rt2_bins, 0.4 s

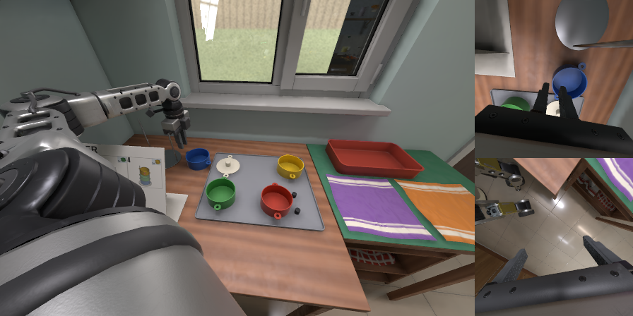R 330 -240 1075, 0 0 -100, 100 0 0, 110. L 318 592 952, 0 0 -100, 85 52 0, 20. Base. Head 45 40. Camera 100 60 1321, 54 54 -64, 71 -71 0

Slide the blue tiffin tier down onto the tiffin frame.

0 128 128 128 128 128 128 0 137 115 99 128 129 129 209 128 128 128 128 128
